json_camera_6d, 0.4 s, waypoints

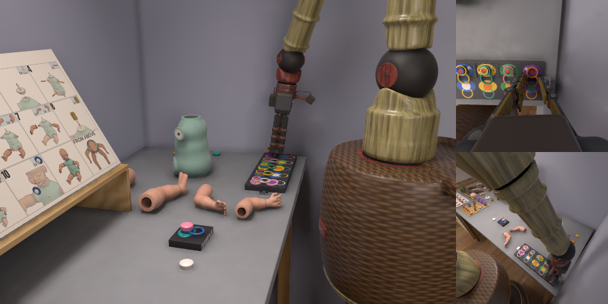R 162 -21 1387, -11 95 31, 20 -28 94, 31. Base. Camera 437, -1 -96 -29
{"arm": {"position": [0.162, -0.021, 1.387], "rotation": [-0.974, -0.163, 0.157, 0.199, -0.281, 0.939], "gripper": 0.031}, "base": [0.000, 0.000, 0.000]}

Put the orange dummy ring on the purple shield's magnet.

{"arm": {"position": [0.162, -0.019, 1.388], "rotation": [-0.974, -0.164, 0.159, 0.200, -0.281, 0.939], "gripper": 0.026}, "base": [0.000, 0.000, 0.000]}
